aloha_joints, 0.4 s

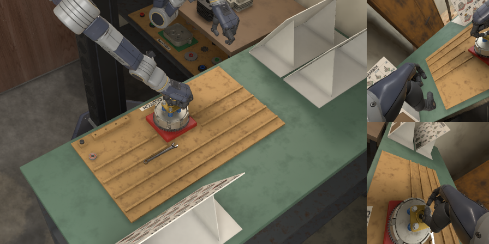R joints 13 104 -145 94 -24 -6 137, 465 -13 108, 1 4 -100, 53 85 4, 0, tips 18 36 106, 19 56 108, 7 45 63, -10 43 56, -22 42 51. L joints -4 3 25 136 12 -103 -15, 362 259 202, 0 0 -100, -100 0 0, 24, tips 16 -20 106, 16 -74 108, 6 -44 74, -10 -40 66, -22 -39 59. Torso joints 632. Base. Camera 1306 -699 1303, -49 42 -76, 61 79 3
[-0.069, 0.049, 0.443, 2.372, 0.210, -1.797, -0.262, 0.25, 0.016, -0.020, 0.106, 0.016, -0.074, 0.108, 0.006, -0.044, 0.074, -0.010, -0.040, 0.066, -0.022, -0.039, 0.059, 0.224, 1.813, -2.539, 1.648, -0.414, -0.100, 2.399, 0.00, 0.018, 0.036, 0.106, 0.019, 0.056, 0.108, 0.007, 0.045, 0.063, -0.010, 0.043, 0.056, -0.022, 0.042, 0.051, 0.632, 0.000, 0.000, 0.000]

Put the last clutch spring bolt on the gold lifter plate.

[-0.069, 0.046, 0.443, 2.371, 0.211, -1.792, -0.261, 0.25, 0.016, -0.020, 0.106, 0.016, -0.074, 0.108, 0.006, -0.044, 0.074, -0.010, -0.041, 0.066, -0.021, -0.039, 0.060, 0.142, 1.815, -2.524, 1.760, 0.345, -0.489, 2.055, 0.00, 0.019, 0.043, 0.102, 0.021, 0.047, 0.103, 0.007, 0.045, 0.063, -0.010, 0.043, 0.056, -0.021, 0.042, 0.051, 0.633, 0.000, 0.000, 0.000]
